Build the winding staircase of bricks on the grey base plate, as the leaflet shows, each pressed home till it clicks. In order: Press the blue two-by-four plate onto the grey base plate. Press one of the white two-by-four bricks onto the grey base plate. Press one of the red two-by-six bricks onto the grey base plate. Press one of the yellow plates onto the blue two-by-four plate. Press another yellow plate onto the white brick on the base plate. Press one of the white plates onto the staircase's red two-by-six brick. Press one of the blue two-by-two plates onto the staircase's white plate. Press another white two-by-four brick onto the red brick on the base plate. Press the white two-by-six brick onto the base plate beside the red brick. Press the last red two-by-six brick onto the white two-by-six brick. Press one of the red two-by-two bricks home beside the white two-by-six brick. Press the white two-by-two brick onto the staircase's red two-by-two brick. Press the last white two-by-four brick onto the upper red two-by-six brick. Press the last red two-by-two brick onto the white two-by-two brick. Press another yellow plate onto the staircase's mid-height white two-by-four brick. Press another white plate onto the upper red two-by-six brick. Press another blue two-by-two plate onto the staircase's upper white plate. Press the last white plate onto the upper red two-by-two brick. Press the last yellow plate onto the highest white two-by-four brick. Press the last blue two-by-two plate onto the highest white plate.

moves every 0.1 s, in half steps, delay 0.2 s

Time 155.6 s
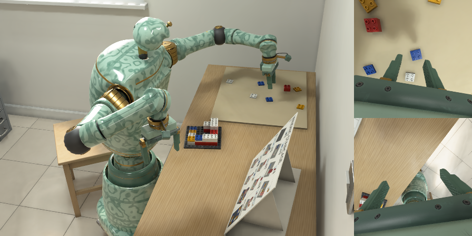C534 R476732538500600500415500448110e410706532 L607765709515599497460503409046e544718759

L563508555494474496500
L567520557496480496500
L565532555498488494500
L546538538
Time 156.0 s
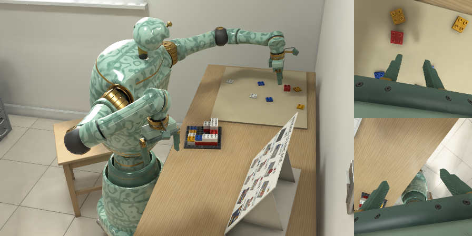C534 R476732538500600500415500448110e410706532 L622767722518598496480500402046e546719755

L523534517
L508520504500500496500
hold
hold
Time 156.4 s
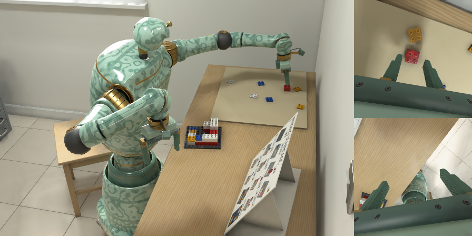C534 R476732538500600500415500448110e410706532 L629774727520598496482500402046e548722752

hold
L498506500
L498512500500502500500
L500524500
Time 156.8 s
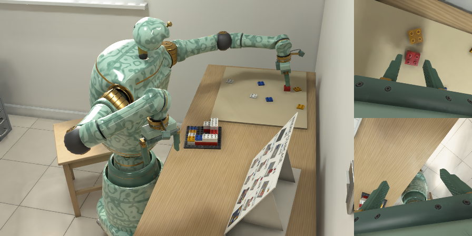C534 R476732538500600500415500448110e410706532 L629775727521598497482500402046e548723752

L500532500
L498528500
L498516500
L498508500
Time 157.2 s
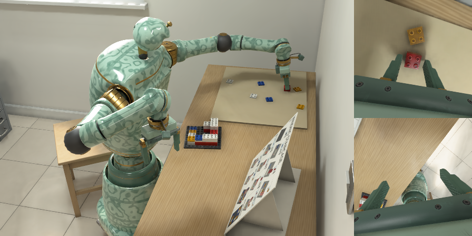C534 R476732538499600500415500448110e410706532 L629781727521598496481500402046e548725752

hold
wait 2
L500498502500500500474
hold
hold
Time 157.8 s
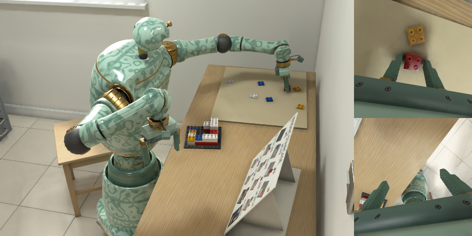C534 R476732538499600500415500448110e410706532 L629782727521598496481500402046e548726752

hold
L496492496
L488480491
L469472478
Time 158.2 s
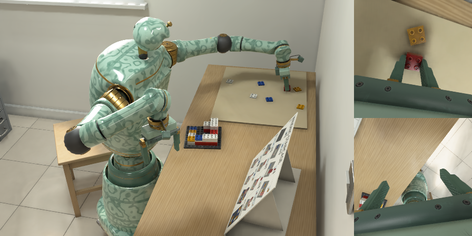C534 R476732538499600500415500448110e410706532 L629782727521598496481500402031e548725752

L440474457
L421482440
L411490433
L409496431500500502500
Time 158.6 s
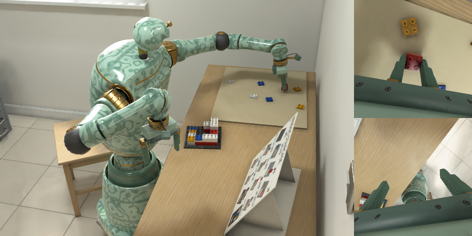C534 R476732538499600500415500448110e410706532 L618777718522598496481501402031e544724759

L409500431
L407502431
L407502431
L411506431
